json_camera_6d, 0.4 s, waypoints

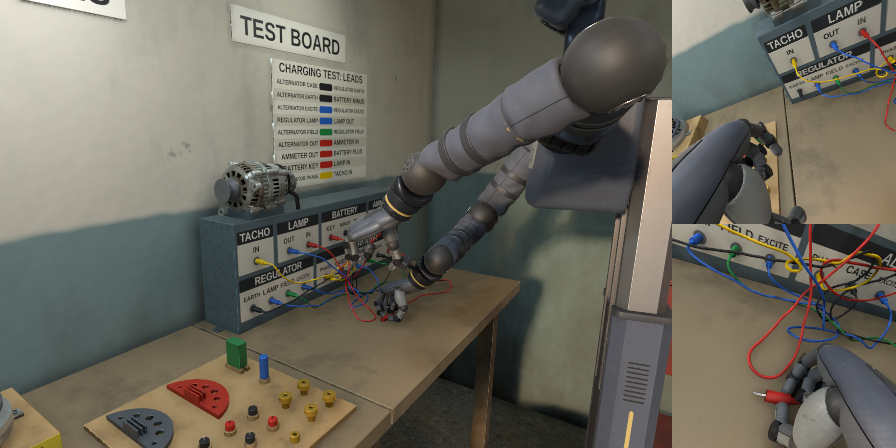R 134 259 1174, -25 97 1, -60 -16 78, 2, tips 18 34 106, 18 58 108, 7 43 74, -10 41 65, -22 39 60. L 71 80 855, 8 92 39, 92 8 -38, 42, tips 15 -8 118, 15 -85 118, 6 -44 75, -10 -40 66, -21 -39 59. Base. Camera 496, 0 -98 -21
{"right": {"position": [0.134, 0.259, 1.174], "rotation": [-0.758, -0.186, -0.626, -0.604, -0.164, 0.780], "gripper": 0.002, "thumb": [0.018, 0.034, 0.106], "index": [0.018, 0.058, 0.108], "middle": [0.007, 0.043, 0.074], "ring": [-0.010, 0.041, 0.065], "little": [-0.022, 0.039, 0.060]}, "left": {"position": [0.071, 0.080, 0.855], "rotation": [0.376, -0.393, 0.839, 0.923, 0.081, -0.376], "gripper": 0.042, "thumb": [0.015, -0.008, 0.118], "index": [0.015, -0.085, 0.118], "middle": [0.006, -0.044, 0.075], "ring": [-0.010, -0.040, 0.066], "little": [-0.021, -0.039, 0.059]}, "base": [0.000, 0.000, 0.000]}

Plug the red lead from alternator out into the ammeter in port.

{"right": {"position": [0.134, 0.259, 1.174], "rotation": [-0.758, -0.186, -0.626, -0.604, -0.164, 0.780], "gripper": 0.000, "thumb": [0.021, 0.060, 0.088], "index": [0.024, 0.034, 0.090], "middle": [0.007, 0.043, 0.069], "ring": [-0.010, 0.041, 0.060], "little": [-0.020, 0.039, 0.055]}, "left": {"position": [0.071, 0.080, 0.855], "rotation": [0.376, -0.393, 0.839, 0.923, 0.081, -0.376], "gripper": 0.041, "thumb": [0.015, -0.008, 0.118], "index": [0.015, -0.086, 0.118], "middle": [0.007, -0.044, 0.074], "ring": [-0.010, -0.041, 0.066], "little": [-0.021, -0.039, 0.059]}, "base": [0.000, 0.000, 0.000]}
